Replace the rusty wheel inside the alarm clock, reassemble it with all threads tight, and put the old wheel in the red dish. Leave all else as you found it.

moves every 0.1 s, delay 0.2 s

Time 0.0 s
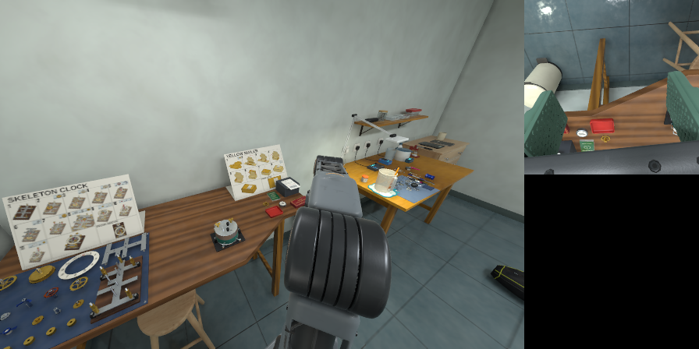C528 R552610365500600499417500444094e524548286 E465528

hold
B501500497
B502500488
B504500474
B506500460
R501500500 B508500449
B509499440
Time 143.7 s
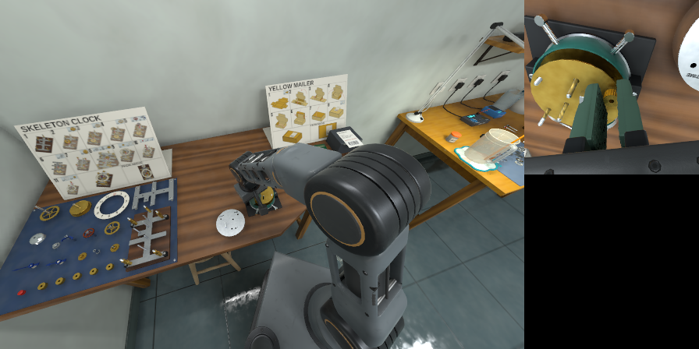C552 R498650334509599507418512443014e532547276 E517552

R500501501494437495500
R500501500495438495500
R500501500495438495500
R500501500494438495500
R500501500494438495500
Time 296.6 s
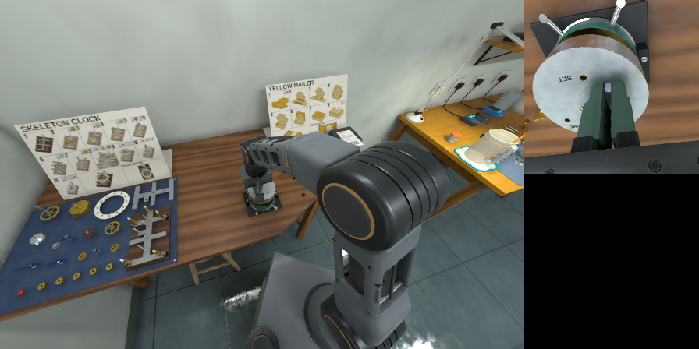C552 R500642340500600500404500472005e536547277 E517552

R501505500
R500505500
R500506500
R500506500
R500505500
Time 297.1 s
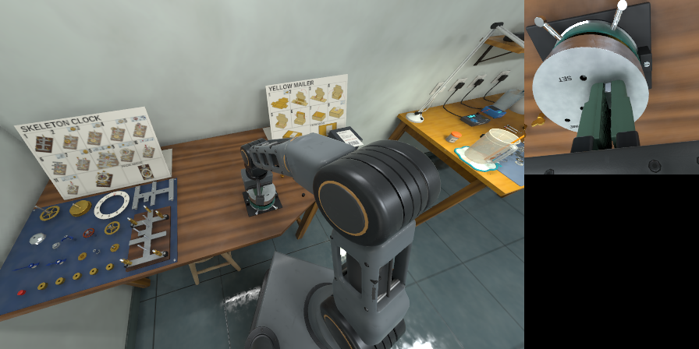C552 R500645340500600500404500472005e535547278 E517552

R500505500
R500506500
R500506500
hold
R500500500
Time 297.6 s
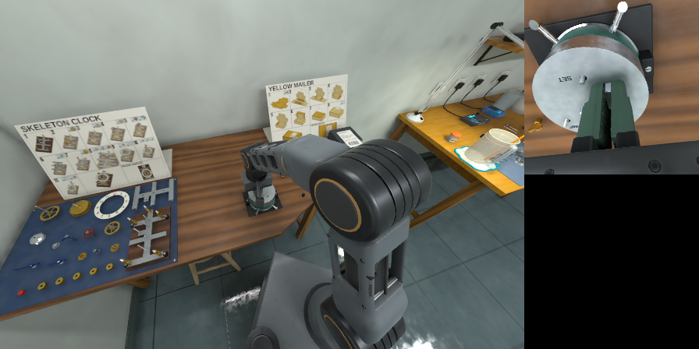C552 R500648340500600500404500472005e534548280 E517552

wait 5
R500500500500500500510
hold
hold
hold
hold
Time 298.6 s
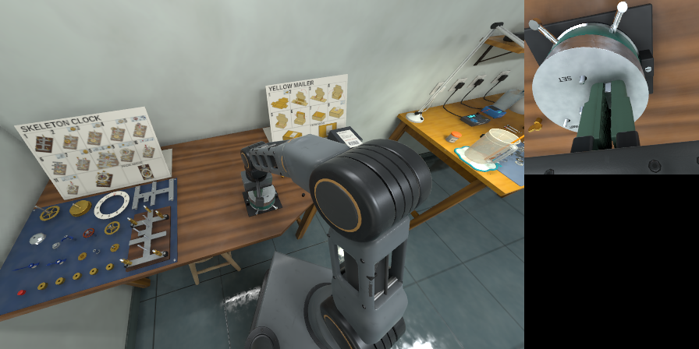C552 R500648340500600500404500472005e534548279 E517552

hold
R501497500500500500509
R501487500500501500500
R504475502500503500500
R516468511500507500500
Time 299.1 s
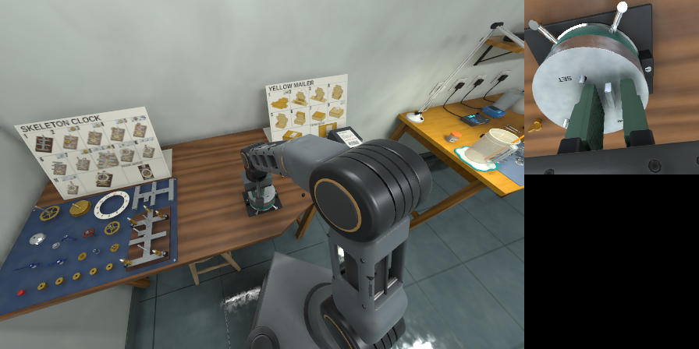C552 R500648340500600500404500472019e534548279 E517552

R530469521500510500500
R541483529500512500500
R546500533500512500500
R548514535500512500500
R547522534500512499500
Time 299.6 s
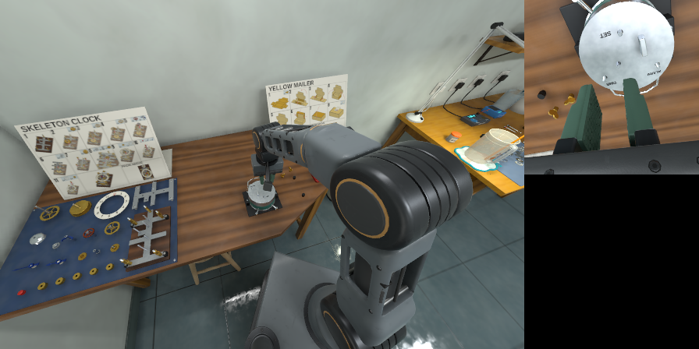C552 R511635347500600500401500485024e540546277 E517552

R545529532500513499500
R540534530501512500500
R532537524501511500500
R523535517501509499500
R513529509500507499500
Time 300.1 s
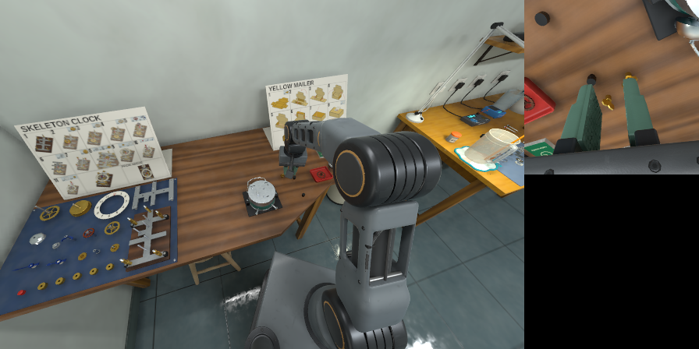C552 R533644362500600499400500505024e546553291 E517552

R506522505500505500500
R502512501
hold
hold
hold
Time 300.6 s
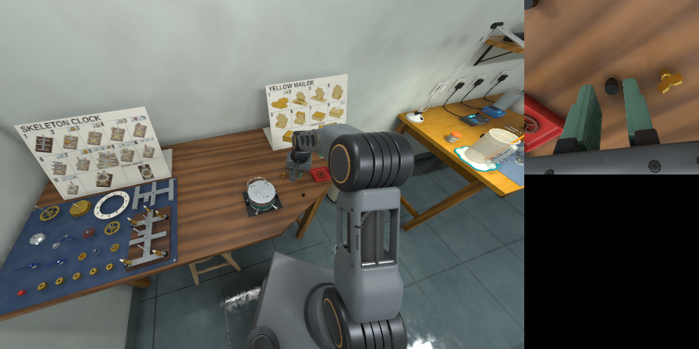C552 R541659368500600500402500518024e547559300 E517552

R500506501
R500511501
R500513501
R500510500
R500506500
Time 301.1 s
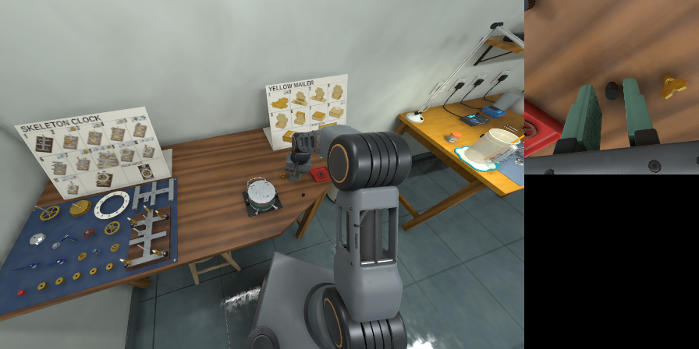C552 R541661369500600500402500518024e547560301 E517552

hold
hold
R500500500501500500476
hold
hold
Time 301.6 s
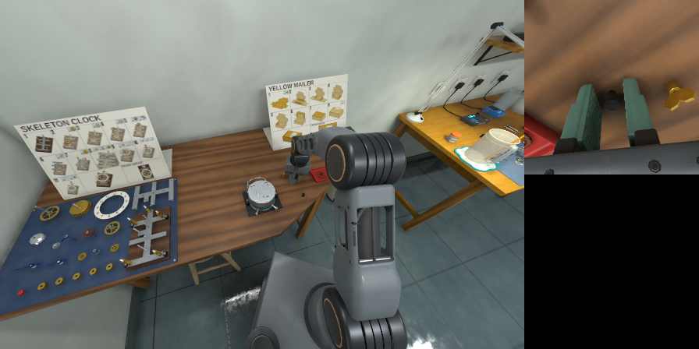C552 R541664369500600500402500518024e547562302 E517552

hold
hold
hold
hold
hold
hold
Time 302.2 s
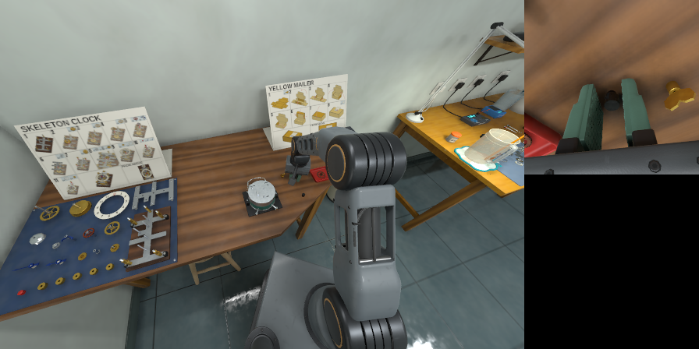C552 R541664369500600501402500518017e547561302 E517552

hold
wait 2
R496490497500502500500
R491480493500505500500
R479472485500509500500
R469470477499513500500
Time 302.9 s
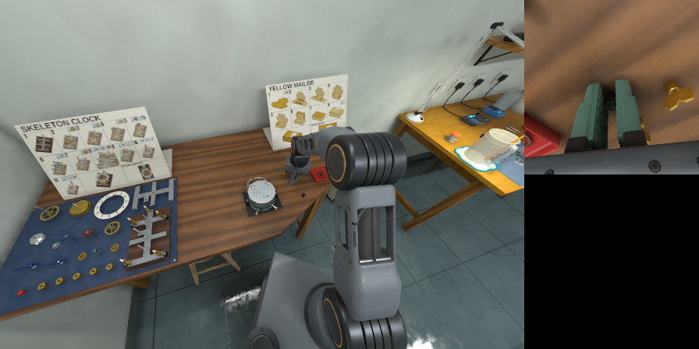C552 R541664368500600500402500518012e547561301 E517552

R462470472499515500500
R460472470499515500500
R458476470500515501500
R459480470499515501500
R463486473499513500500
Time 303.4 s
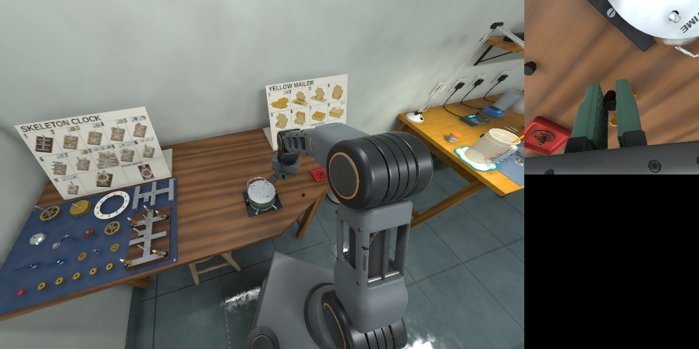C552 R525648357500600501408500540012e542551288 E517552

R469492478499511500500
R480501485500508501500
R489507492500505501500
R496507497
hold
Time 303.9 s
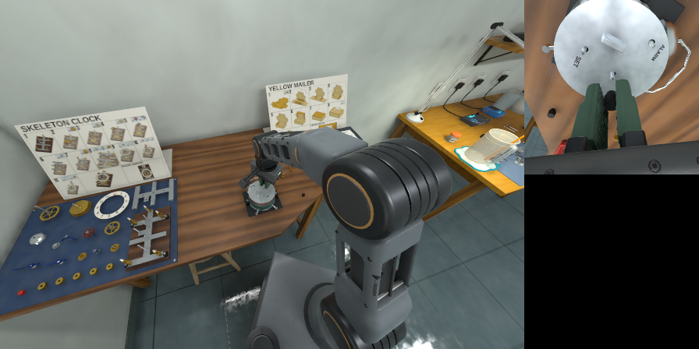C552 R509642346501600500418500558012e538547279 E517552

hold
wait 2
R500501500
R500502500
R500504500
R500505500
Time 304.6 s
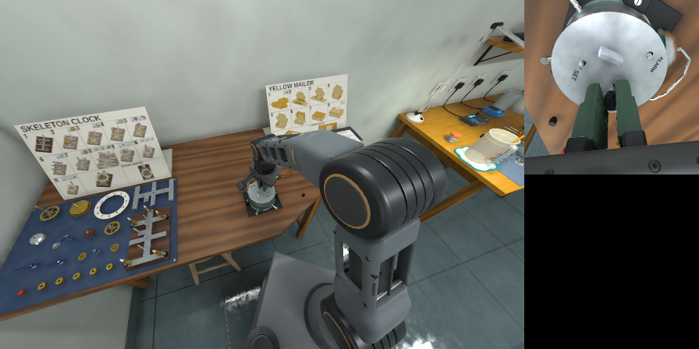C552 R507644344500600500420500560012e537548280 E517552

R500506500
R500506500
R500505500
R500500500
hold
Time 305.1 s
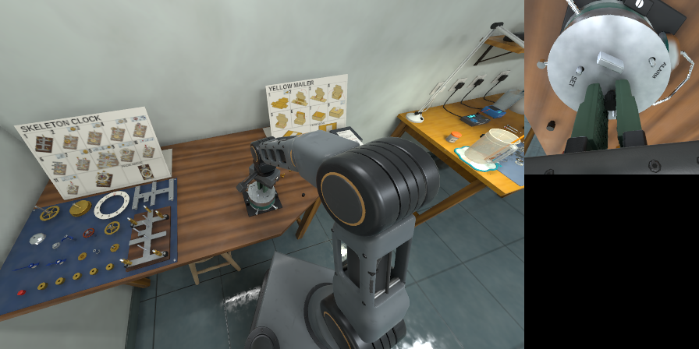C552 R507647344500600500420500560012e537548281 E517552

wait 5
R500501500
R500503500
R500504500
R500505500
R500507500
R500508500
hold
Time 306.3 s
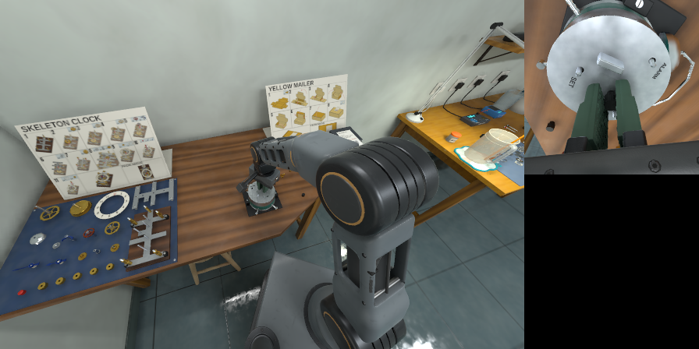C552 R507647344500600500420499560012e536548281 E517552

hold
R500503500
R500500500
R500499500
hold
hold
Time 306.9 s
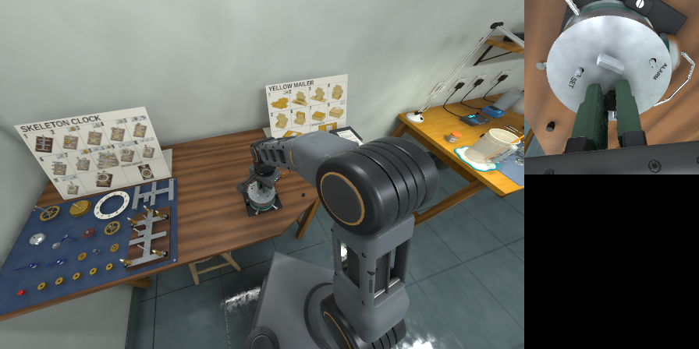C552 R507647344500600500420500560012e537548281 E517552

R500499500500500500510
R500499500500500500508
hold
hold
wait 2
R501492500500501500504
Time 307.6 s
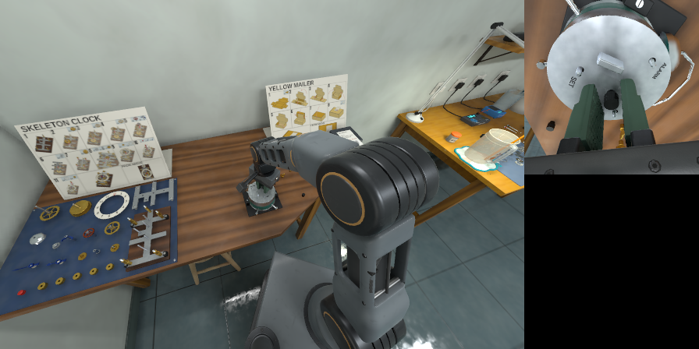C552 R507647344500600500420500560020e537548281 E517552

R502479500500503500500
R513470500500507500500
R531469501500513500500
R548481502500517500500
R558501503500519500500
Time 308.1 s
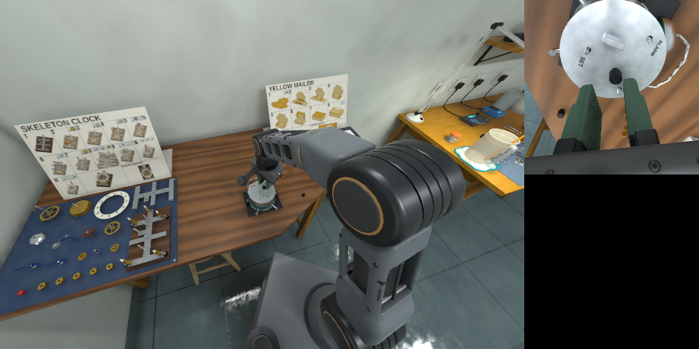C552 R509640344500600500423500564024e539546277 E517552

R559521503499519500500
R556533503499519500500
R548539503500518499500
R538542502500516499500
R525539501500513499500
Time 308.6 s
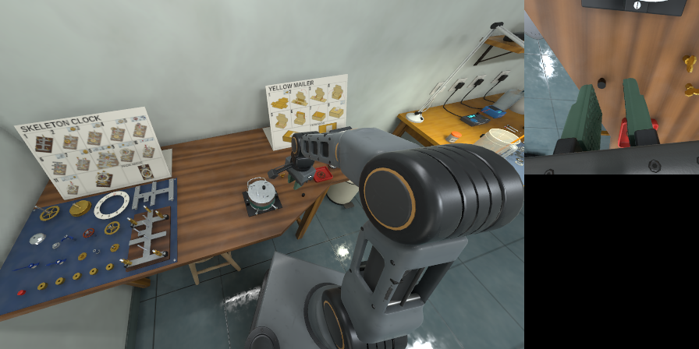C552 R539644345499600500450500587024e548545276 E517552

R513531501500509499500
R505519500501505499500
R502509500
R501502500500501500500
hold
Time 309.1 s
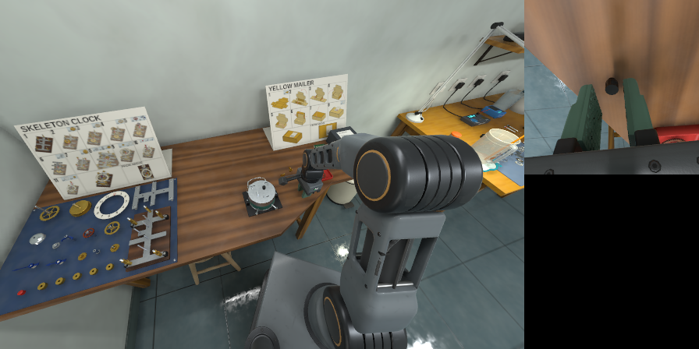C552 R548659346500600500466500594024e550549285 E517552

hold
R500506500
R500511500
R500513501
R500510501
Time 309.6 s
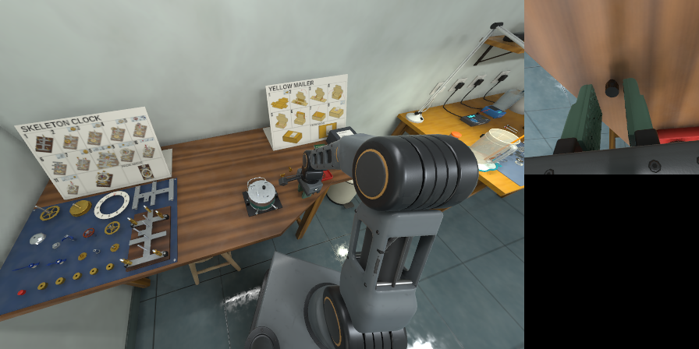C552 R548661346500600500467500594024e550549286 E517552

R500506500
hold
R500500500
R500500500500500500476
hold
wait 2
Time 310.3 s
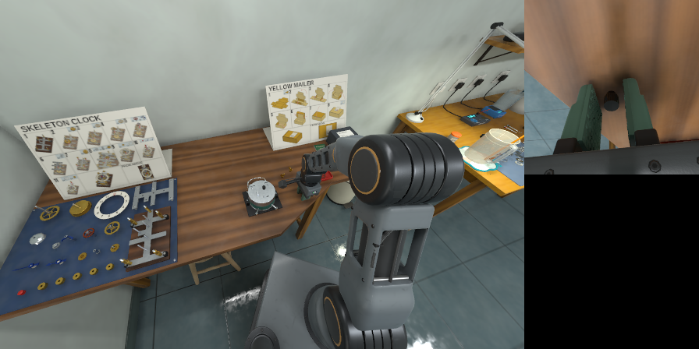C552 R548664346500600500467500594024e550551289 E517552

hold
hold
hold
hold
R496490499500503500500
R490479497500506500500
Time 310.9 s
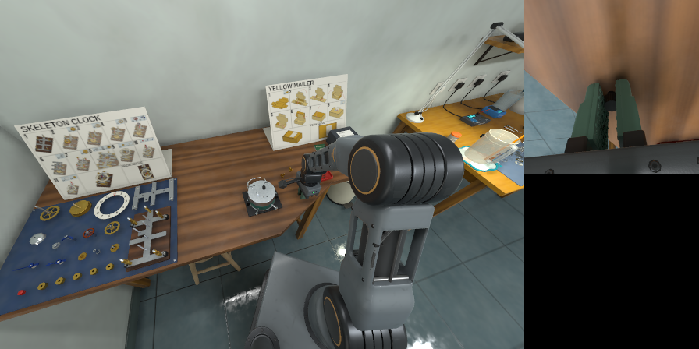C552 R548664346500600500467500594012e550551289 E517552

R476471493500511500500
R463470490500516501500
R454471487500519501500
R451473486500519501500
R450477486499519500500
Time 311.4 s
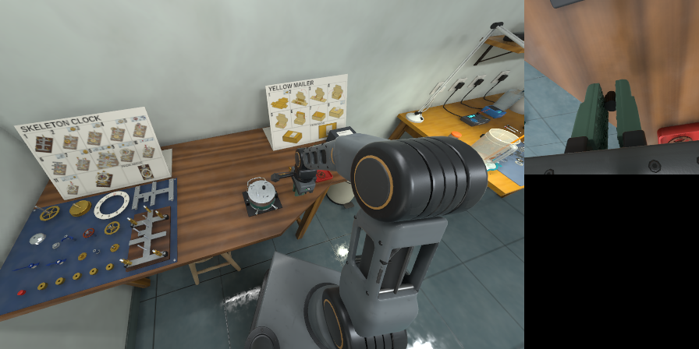C552 R541656344500600500478500598012e547547281 E517552

R450481486499519500500
R455486488500516501500
R463492490500513501500
R475499493500510501500
R485505496499506500500
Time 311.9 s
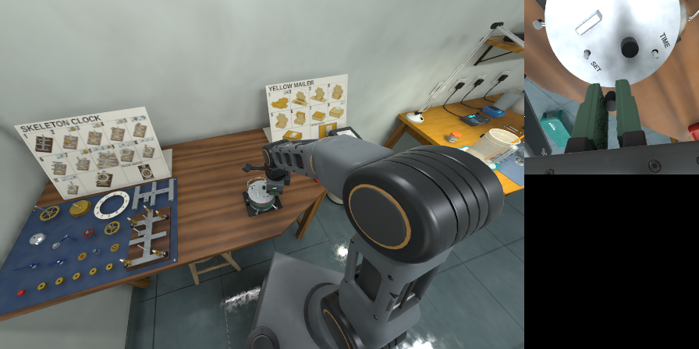C552 R514643337501600501514499599012e542544273 E517552

R493505498499503500500
hold
R500500500
hold
hold
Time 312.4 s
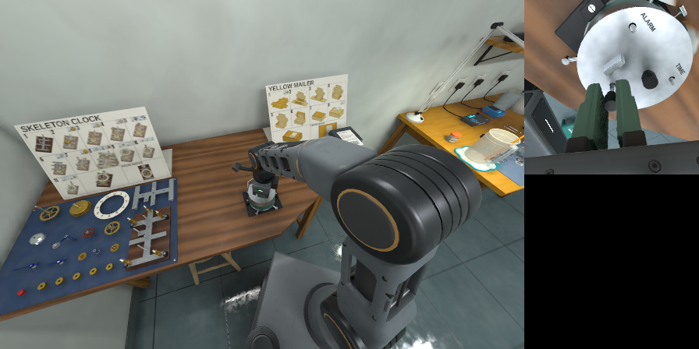C552 R506643335500600500524500597012e539545273 E517552

R501502500
R501504500
R501505501
R500505501
R500505500
R500506500
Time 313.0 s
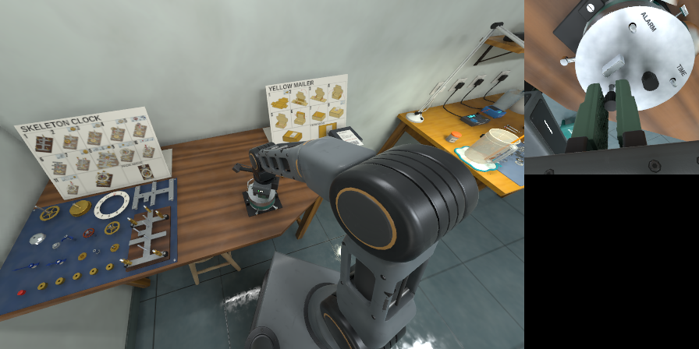C552 R507645335500600500524500597012e538545274 E517552

R500507500
R500506500501500500500
R500500500500500500500
hold
hold
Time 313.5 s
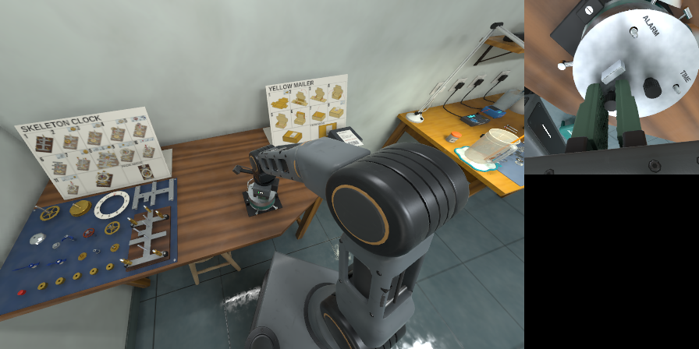C552 R507647335500600500524500597012e538546275 E517552

hold
hold
hold
R500501500501500500500
R500503500
R500504500
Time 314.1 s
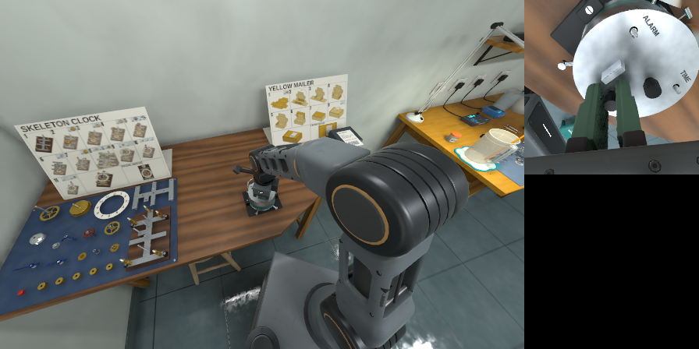C552 R507647335500600500524500597012e538546275 E517552

R500505500
R500507500
R500508500
hold
hold
R500503501
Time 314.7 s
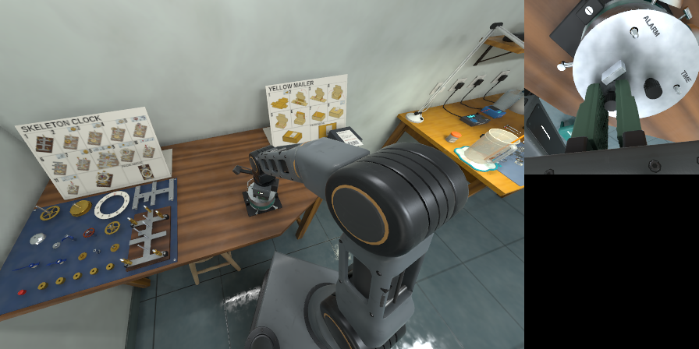C552 R506647336500600501524499597012e538546275 E517552

R501500500
R501499500
hold
hold
R500499500500500500510
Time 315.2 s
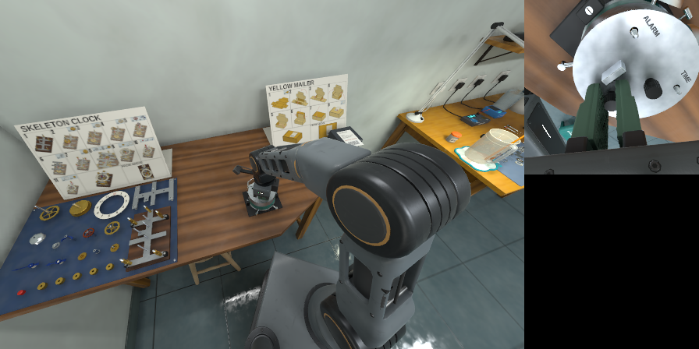C552 R507647335500600500524500597012e538545275 E517552

R500499500500500500508
hold
hold
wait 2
R501494501500496500504
R501483501500488500500
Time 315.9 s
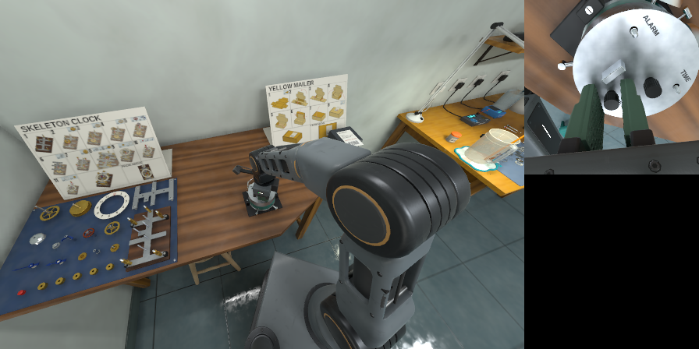C552 R507647335500600500524500597020e538546275 E517552

R503477504500474500500
R506478509500457500500
R510485517500445500500
R513493521500441500500
R514501524500440499500
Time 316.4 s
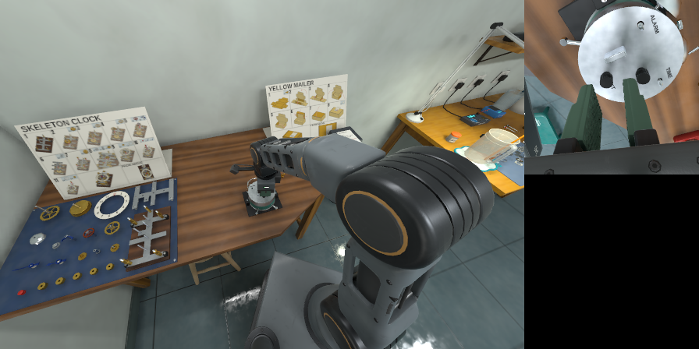C552 R508639337500600500488500599024e540544272 E517552

R514505524501440499500
R514509524501440500500
R514510523500440500500
R514511523500440499500
R513512522501440499500
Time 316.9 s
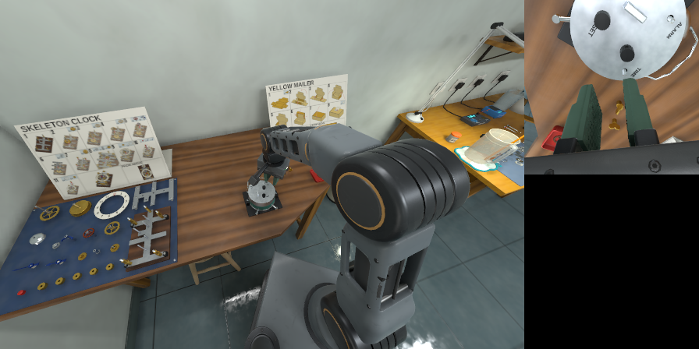C552 R514639348500600500412500548024e541547279 E517552

R512513522501440500500
R512514521501441500500
R512516521501440499500
R513516520501440499500
R512517520500441500500
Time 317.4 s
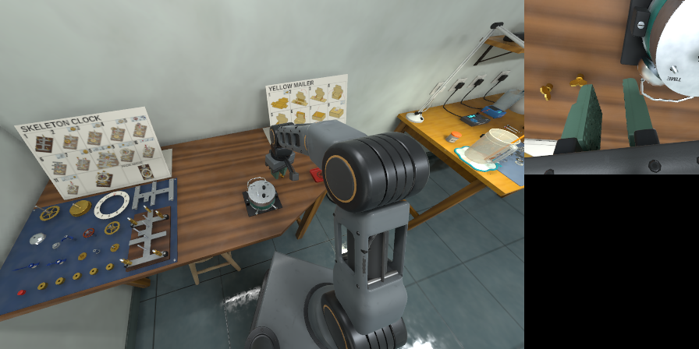C552 R522646360500600500422500437024e541552289 E517552

R511518518500442500500
R508517514501449500500
R506514509501461499500
R503509505501476499500
R501504502500489500500
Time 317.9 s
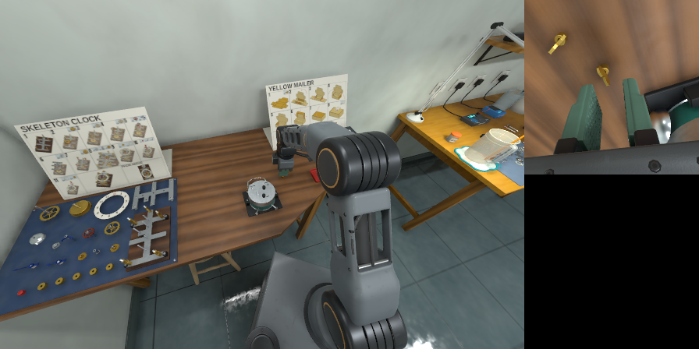C552 R527655370499600500513500401024e542559299 E517552

hold
R500500500
hold
R500503500
R500508500
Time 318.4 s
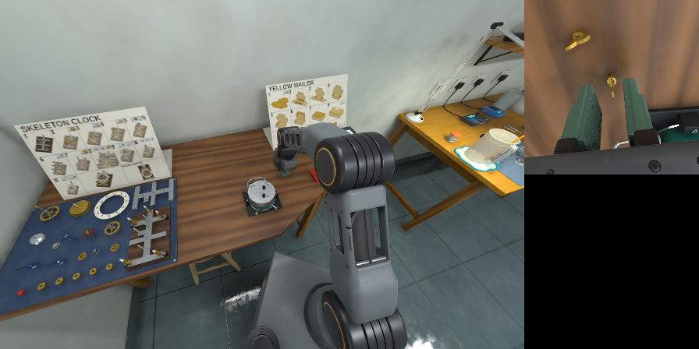C552 R528657371500600500535500406024e542561301 E517552

R500511499500499500500
R500511500
R500507500
hold
hold
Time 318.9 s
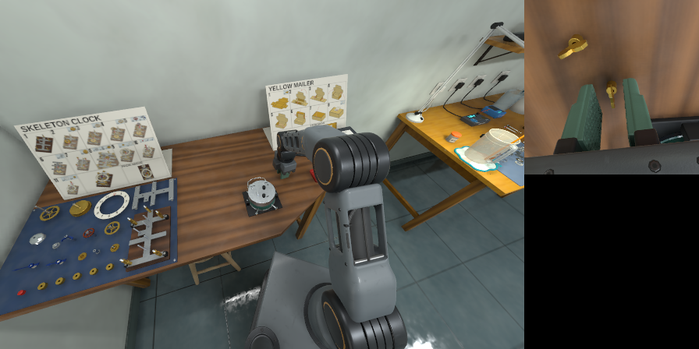C552 R528661371500600500536500407024e541562302 E517552

R501500499500500500476
hold
R500500500
hold
hold
hold
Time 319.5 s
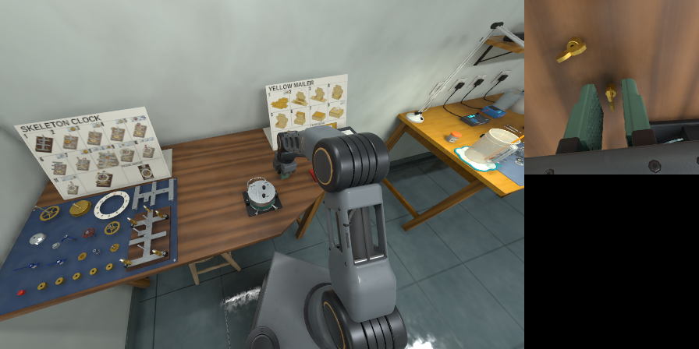C552 R528662371500600500536500407017e541563302 E517552

hold
hold
R499489499500494500500
R496476496501486500500
R486465487501476500500
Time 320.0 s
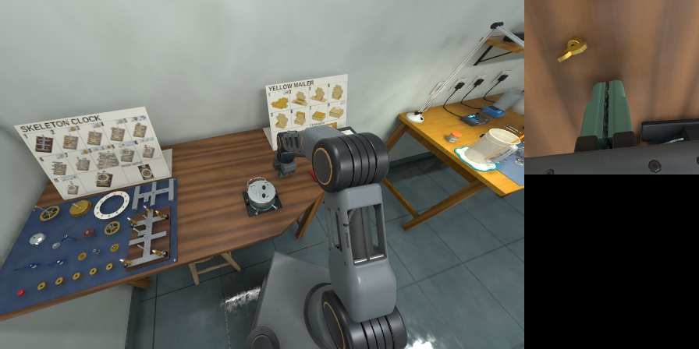C552 R528662371500600500536500407001e541563302 E517552

R475462478500468500500
R465465471500463499500
R460471467500461499500
R458479465499461500500
R459485466499463500500
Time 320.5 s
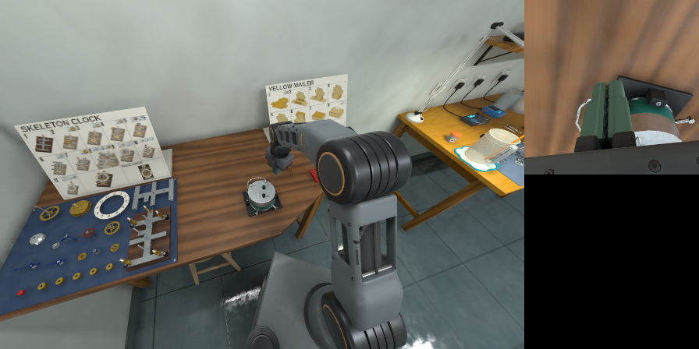C552 R519646363500600501573501432001e539554291 E517552

R463492470500469500500
R469497474500474500500
R479503482499481500500
R488506490499488501500
R494505496500494501500
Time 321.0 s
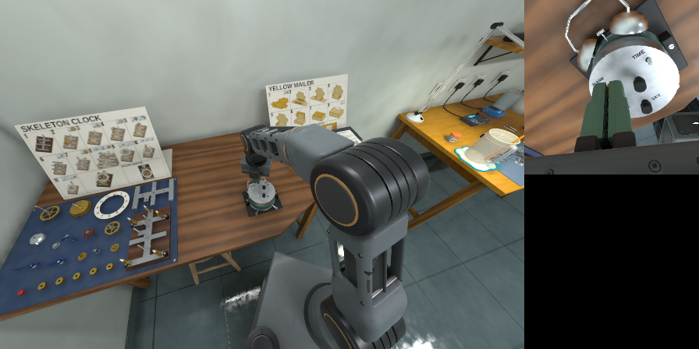C552 R499639347500600501599500486001e534549281 E517552

hold
hold
hold
R501502500
R500504500
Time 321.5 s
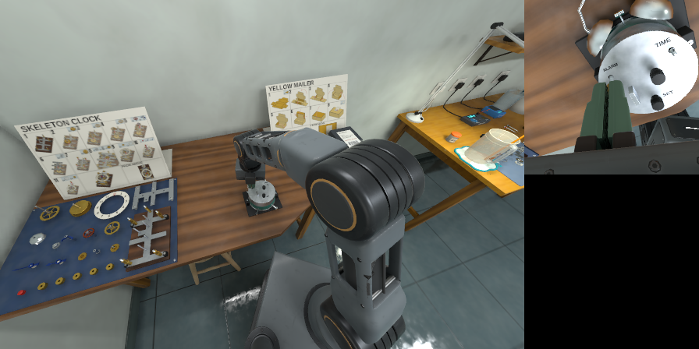C552 R496640344500600501600500497001e533549280 E517552

R500505500
R500505500
R500505500
R500506500
R500506500
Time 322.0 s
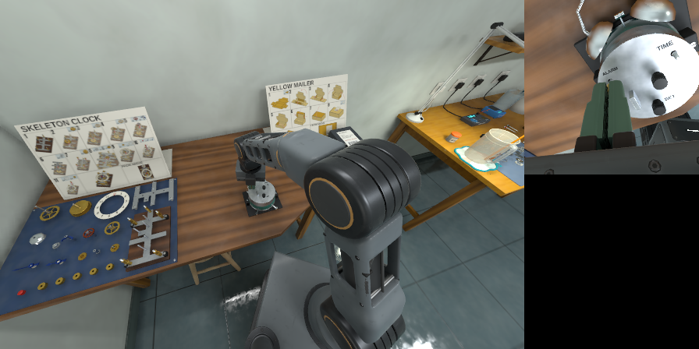C552 R496642344500600500600500497001e533549281 E517552

R500505500
R501505500
R500500500
hold
hold
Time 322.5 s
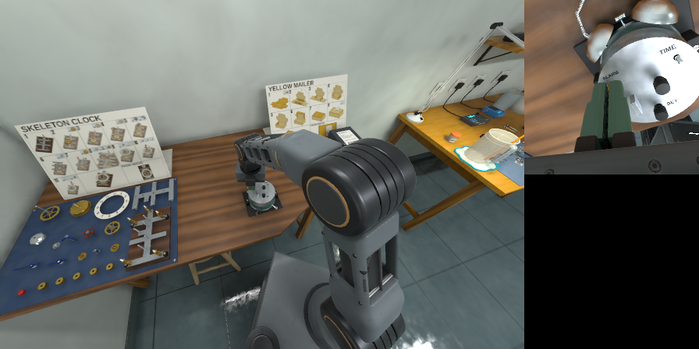C552 R495644345500600501600501497001e532550282 E517552

hold
hold
hold
R501500500499523500500
R501500500499547500500
R501500500499559500500
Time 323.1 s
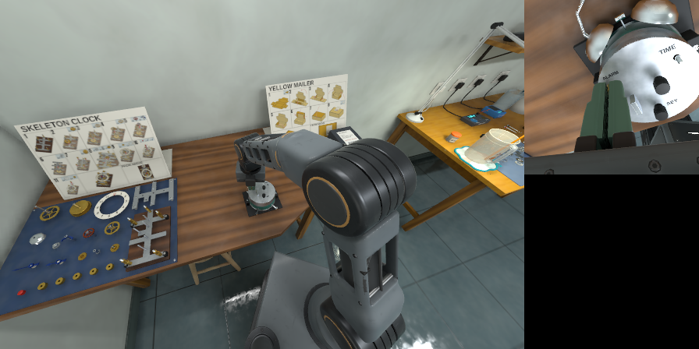C552 R495644345500600500600500497001e532550281 E517552

R500500500499559500500
R500500499500559500500
R500500499500559501500
R501500500499559501500
R501500500499560501500
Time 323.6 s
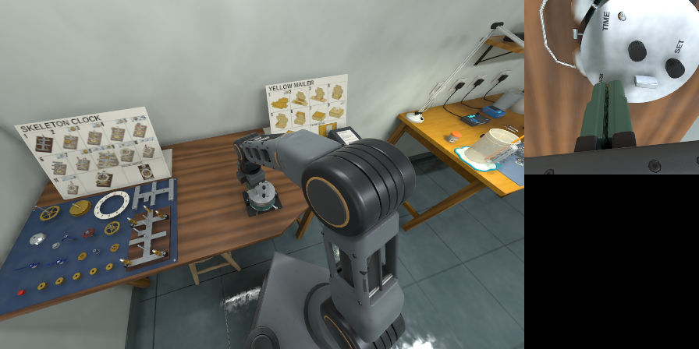C552 R495644344500600501546500411001e532550281 E517552

R501500500499560501500
R501500500499559501500
R500500499499559501500
R500500499500559501500
R501500499500559501500
